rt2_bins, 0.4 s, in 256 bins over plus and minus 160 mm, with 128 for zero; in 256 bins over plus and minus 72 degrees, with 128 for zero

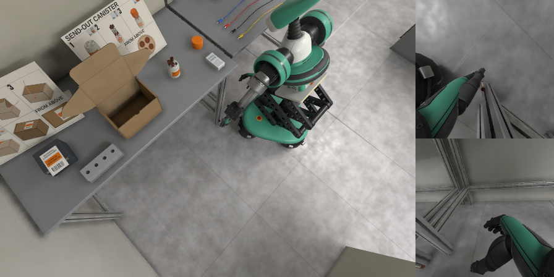R 385 -26 257, 6 66 -75, 99 -16 -6, 85, tips 15 -3 124, 21 96 126, 4 97 126, -12 97 122, -28 97 106. L 335 325 203, 84 -8 -53, 50 -24 83, 27, tips 55 -104 74, 27 -141 100, 5 -151 105, -17 -145 97, -40 -123 86. Base. Camera -98 976 1846, 21 -25 -94, -72 -69 2

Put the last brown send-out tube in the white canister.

0 128 128 128 128 128 128 29 128 128 128 128 128 128 128 128 128 128 128 128 128 128 128 115 123 121 142 138 110 182 128 128 128 128 128 128 128 128 128 128 128 128 128 128 128 128 128 128
